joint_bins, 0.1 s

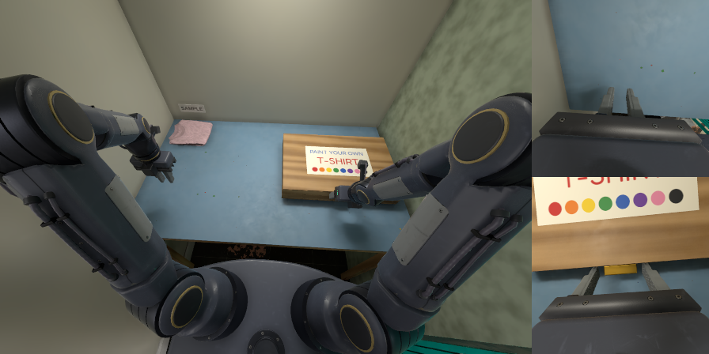R joints -21 28 -35 130 -47 -2 34, 427 -247 66, 41 1 -91, 3 -100 0, 78. L joints -16 22 -47 105 -3 51 -24, 400 382 142, 0 0 -100, 3 -100 0, 22. Torso joints 466. Base. Head 5 55. Camera 44 7 709, 57 5 -82, 9 -100 0

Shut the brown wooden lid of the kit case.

128 126 129 129 128 130 128 181 128 128 128 128 128 128 128 52 128 128 128 128 128 128
